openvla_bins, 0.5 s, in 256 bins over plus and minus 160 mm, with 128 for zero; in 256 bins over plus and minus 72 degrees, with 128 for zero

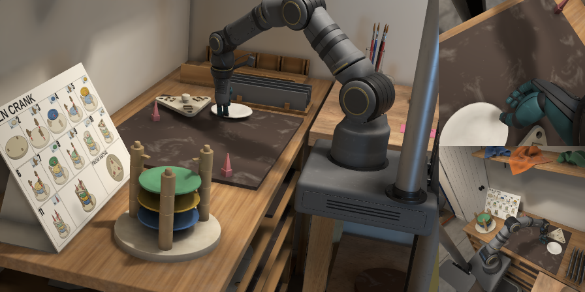R 22 -112 1995, 12 44 89, -23 88 -41, 20, tips 13 23 104, 18 55 105, 4 56 105. Base. Camera 1589, 6 -92 -39

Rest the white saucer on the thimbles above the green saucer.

129 141 145 128 127 128 63 128 128 128 128 128 128 128 128 128 128 128 128
